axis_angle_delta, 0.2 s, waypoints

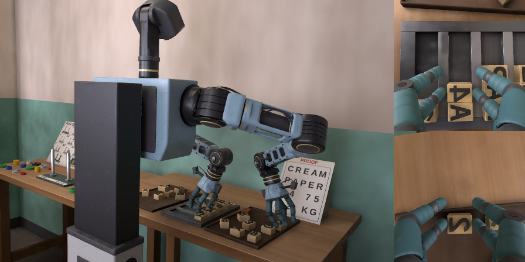R 409 -323 36, -5 -41 -91, -99 13 0, 36, tips 19 -26 131, 19 26 131, -19 27 131, -19 -27 131. L 335 -12 38, 2 40 -92, 100 -2 2, 46, tips 19 31 131, 19 -31 131, -19 -29 131, -19 28 130. Base. Camera -718 -772 484, 79 60 -12, 60 -80 4

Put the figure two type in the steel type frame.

right position: 0.0 0.0 0.2; gripper: 2.1; thumb: 0.0 -0.1 0.0; index: 0.0 0.0 0.1; middle: 0.0 -0.1 0.0; ring: 0.0 0.1 0.0
left position: -0.1 0.0 0.4; gripper: 4.7; thumb: 0.0 0.0 0.0; index: 0.0 -0.1 0.0; middle: 0.0 -0.3 0.0; ring: 0.0 0.0 0.0
base: 0.0 0.0 0.0
